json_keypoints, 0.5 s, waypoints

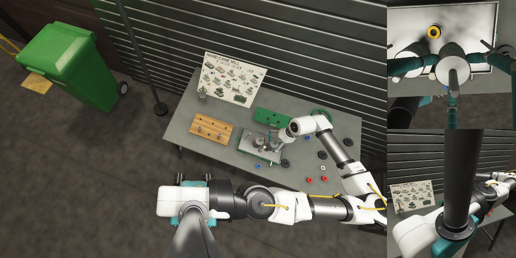R 330 -475 159, 0 0 -100, -79 -61 0, 46, tips 0 -27 198, 25 16 199, -26 16 199. Base. Camera 33 -14 1146, 36 2 -93, 3 -100 -1
{"arm": {"points": [330.0, -474.9, 279.4, 356.2, -455.5, 159.3, 304.0, -495.5, 159.5], "thumb": [0.0, -27.4, 197.9], "index": [25.5, 15.9, 199.3], "middle": [-25.6, 16.5, 199.1]}, "base": [0.0, 0.0, 0.000]}

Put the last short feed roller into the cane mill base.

{"arm": {"points": [331.4, -473.5, 255.2, 350.4, -458.6, 134.9, 309.4, -489.3, 135.5], "thumb": [0.0, 12.6, 182.9], "index": [-30.2, -17.3, 168.2], "middle": [30.4, -14.5, 169.1]}}
